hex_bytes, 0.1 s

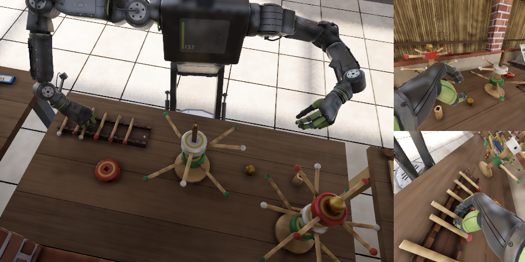R -405 1043 666, -5 100 1, 98 5 -18, 7, tips 15 36 124, 24 58 126, 7 59 125, -10 40 61, -21 40 55. L 392 811 553, -73 68 -10, 23 38 89, 30, tips 15 -24 125, 24 -69 126, 6 -69 125, -10 -40 66, -21 -39 60. Base. Camera 1073, 4 85 52, 100 -5 0

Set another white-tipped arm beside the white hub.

7FF8057EB800800800FFF8008008008008008008008008008008008007F97FD7EE800800800800800800AF5800800800800800800800800800800800800800800800800800800
